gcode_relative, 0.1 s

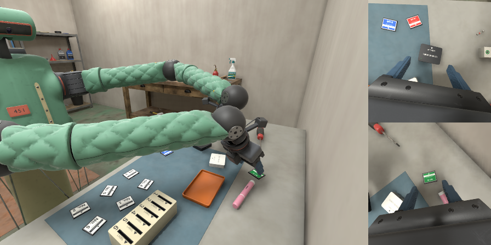R 1039 252 52, 24 51 -82, 90 -43 0, 62. L 850 346 62, -47 13 -87, 27 96 0, 92. Camera 1120 -255 393, -51 78 -38, 84 54 -1

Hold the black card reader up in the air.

T1 G91 G1 X0.0 Y-0.2 Z0.5 A0.2 B-0.2 C0.0 S61.7
T2 G91 G1 X0.1 Y-0.2 Z0.0
